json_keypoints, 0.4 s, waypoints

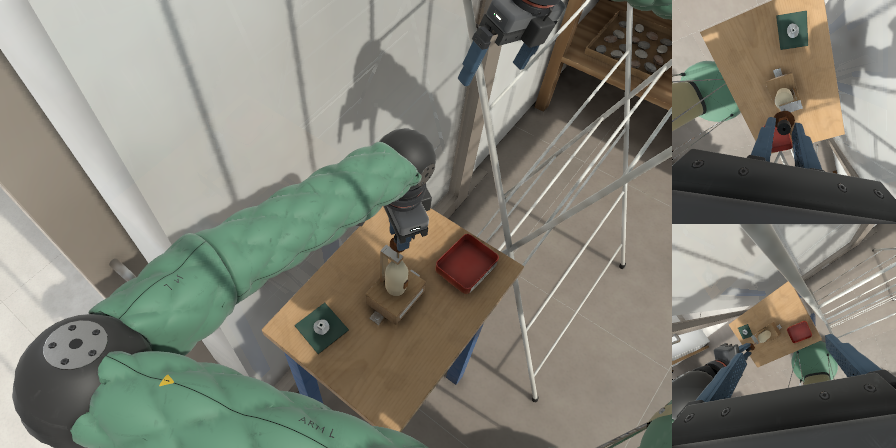R 662 -180 457, 14 22 -97, -14 -96 -24, 110. L 626 49 245, 0 0 -100, 93 -37 0, 25. Camera 266 428 1100, 45 -31 -84, -64 -77 -6
{"right": {"points": [645.8, -205.8, 573.2, 671.5, -117.1, 472.7, 653.3, -242.1, 441.9]}, "left": {"points": [626.4, 48.6, 365.1, 646.8, 40.6, 245.0, 605.5, 57.2, 245.1]}}

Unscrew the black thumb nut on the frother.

{"right": {"points": [645.8, -206.0, 573.2, 671.5, -117.4, 472.7, 653.5, -242.4, 441.9]}, "left": {"points": [626.0, 48.5, 365.6, 632.5, 27.8, 245.5, 619.5, 70.4, 245.7]}}
